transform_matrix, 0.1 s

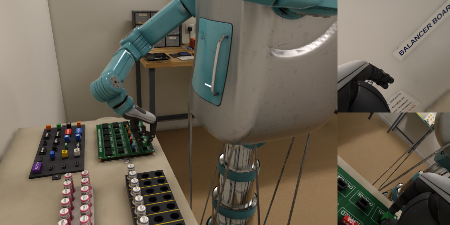R 272 -126 40, 1 0 -100, -100 2 -1, 2, tips 15 35 124, 16 58 125, 7 45 63. L 516 -36 506, 0 0 -100, -100 0 0, 96, tips 15 12 123, 21 -106 124, 4 -106 125. Base. Camera 397 654 476, -23 -89 -39, -97 25 0
right matrix: -0.023 -1.000 0.006 0.272 -1.000 0.023 0.001 -0.126 -0.002 -0.006 -1.000 0.040; gripper: 0.002; thumb: 0.015 0.035 0.124; index: 0.016 0.058 0.125; middle: 0.007 0.045 0.063
left matrix: 0.001 -1.000 0.004 0.516 -1.000 -0.001 -0.002 -0.036 0.002 -0.004 -1.000 0.506; gripper: 0.096; thumb: 0.015 0.012 0.123; index: 0.021 -0.106 0.124; middle: 0.004 -0.106 0.125
base: 0.000 0.000 0.000

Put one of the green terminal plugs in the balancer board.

right matrix: -0.023 -1.000 0.007 0.272 -1.000 0.023 0.002 -0.126 -0.002 -0.006 -1.000 0.039; gripper: 0.005; thumb: 0.015 0.032 0.124; index: 0.016 0.061 0.125; middle: 0.007 0.045 0.064
left matrix: 0.001 -1.000 0.006 0.517 -1.000 -0.001 -0.002 -0.036 0.002 -0.006 -1.000 0.506
